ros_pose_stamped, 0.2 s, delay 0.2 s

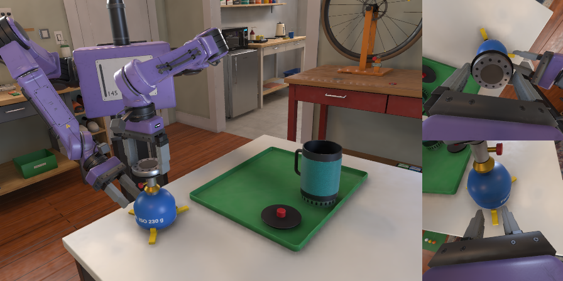R 503 -43 51, 52 56 -65, 73 -68 0, 40. L 560 18 171, 0 0 -100, -73 -68 0, 94. Camera 1281 4 506, -90 22 -37, 26 96 -6
right_pose: {position: {x: 0.5032, y: -0.0432, z: 0.0511}, orientation: {x: -0.832, y: -0.362, z: -0.385, w: 0.168}}
right_gripper: {position: 0.0401}
left_pose: {position: {x: 0.5602, y: 0.0179, z: 0.1711}, orientation: {x: 0.917, y: -0.399, z: -0.002, w: 0.001}}
left_gripper: {position: 0.0938}

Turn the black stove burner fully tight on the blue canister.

right_pose: {position: {x: 0.5014, y: -0.0457, z: 0.0202}, orientation: {x: -0.838, y: -0.362, z: -0.375, w: 0.162}}
left_pose: {position: {x: 0.5599, y: 0.0182, z: 0.1703}, orientation: {x: 0.998, y: 0.060, z: -0.001, w: -0.001}}
